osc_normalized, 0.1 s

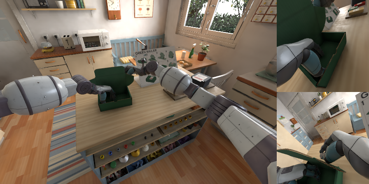R 910 -130 143, -7 88 -47, 100 8 0, 0, tips 22 51 151, 30 66 153, 6 67 153. L 806 -20 25, -6 -13 -99, -75 65 -4, 60, tips 22 -18 154, 30 -98 155, 6 -98 154. Base. Head -19 38. Camera 205 -27 551, 75 -26 -61, -33 -95 0

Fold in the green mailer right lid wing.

[0.019, -0.099, -0.003, -0.002, 0.000, -0.070, 1.00, -0.001, -0.039, 0.008, -0.005, 0.019, 0.007, 0.000, 0.011, 0.002, 0.000, 0.000, 0.000, 0.000, 0.000, 0.000, 0.03, -0.009, -0.001, 0.001, 0.000, 0.000, 0.000, 0.000, 0.000, 0.000, 0.000, 0.000, 0.000, 0.000, 0.000]
